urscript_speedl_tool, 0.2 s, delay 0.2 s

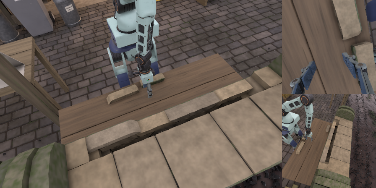R -41 843 623, 1 100 -1, -33 1 94, 78. Base. Camera 919, -8 81 58, 100 10 0

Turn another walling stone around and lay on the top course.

speedl(in_tool([0.000, 0.000, 0.000, 0.00, 0.00, 0.00]), a=5)
rq_move(112)
set_base([-0.156, 0.111, 0.01])
